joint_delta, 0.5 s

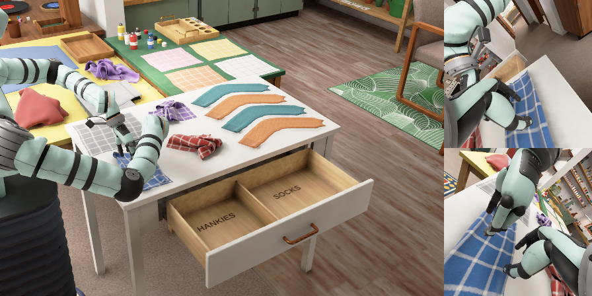R joints 57 33 -52 86 92 -70 -1, 520 -25 900, 0 0 -100, 31 95 0, 22, tips 13 15 104, 13 63 105, 5 37 63. L joints 64 43 -69 107 80 -58 24, 446 9 909, -1 0 -100, -37 93 0, 22, tips 12 -15 104, 13 -64 105, 5 -36 62. Torso joints 288. Base. Camera -6 -1325 1853, 44 71 -55, 85 -52 2

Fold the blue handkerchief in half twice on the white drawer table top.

R528436509378642421257501t500499500i500500500m500500500 L509444492397635516243499t500500500i500500500m500500500 B500500500
